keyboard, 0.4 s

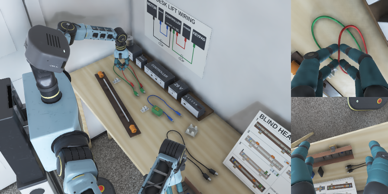R 79 948 468, 0 100 0, -36 0 93, 112, tips 19 -66 131, 19 66 131, -19 66 131, -19 -66 131. L -141 1096 1309, 0 100 0, 100 0 -7, 0, tips 19 7 132, 19 -9 132, -19 -8 132, -19 7 132. Base. Camera 1142, 0 72 69, 100 0 0

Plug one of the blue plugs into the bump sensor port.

R> s1 L> d19 r66 s36
